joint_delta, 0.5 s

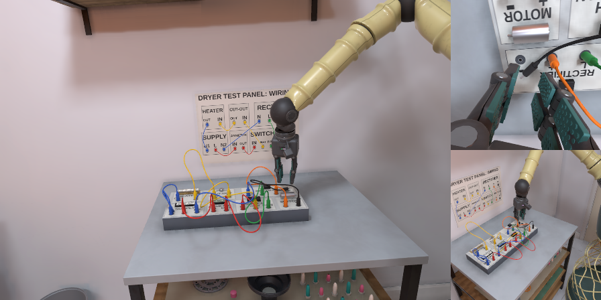R joints 136 29 32 117 -72 -57 -50, 672 -203 104, 8 -18 -98, 92 39 0, 29. Torso joints 529. Camera 176 597 499, 66 -68 -30, -73 -68 -6

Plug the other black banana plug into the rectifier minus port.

R502460493479533473619503 T501
